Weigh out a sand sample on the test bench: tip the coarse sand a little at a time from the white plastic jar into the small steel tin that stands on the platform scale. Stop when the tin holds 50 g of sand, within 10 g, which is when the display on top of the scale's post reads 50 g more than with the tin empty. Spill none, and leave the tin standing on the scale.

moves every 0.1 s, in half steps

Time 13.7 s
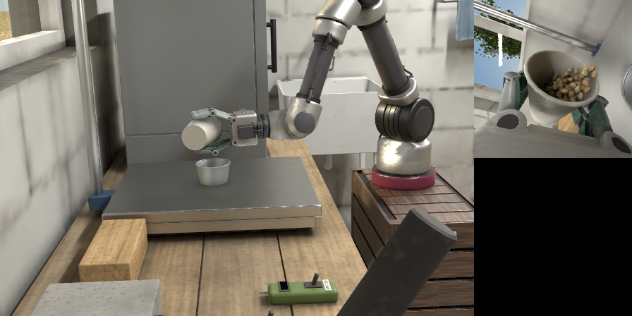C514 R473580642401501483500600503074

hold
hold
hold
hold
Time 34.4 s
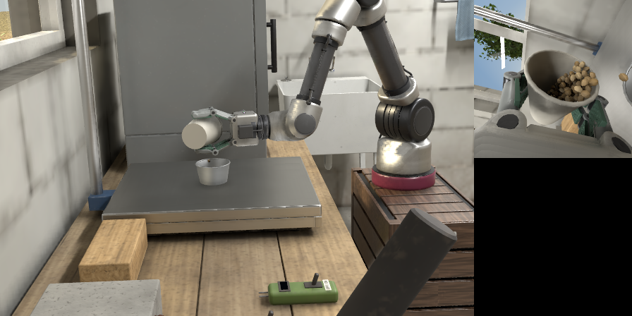C514 R473580642401499483499600498074

hold
hold
hold
hold
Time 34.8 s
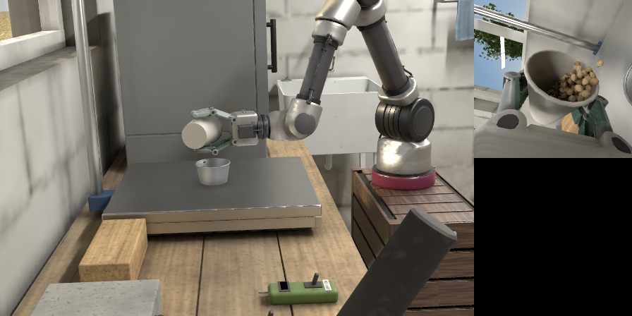C514 R473580642401499483500600498074

hold
hold
hold
hold
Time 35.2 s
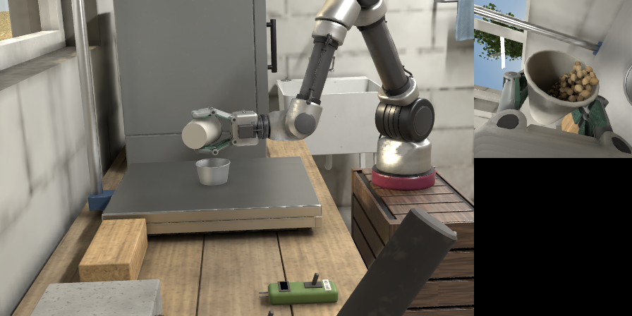C514 R473580642401499483500600498074

R502498498508500499500
R501502494517500495500
R501504492527500491500
R501508492533498490500
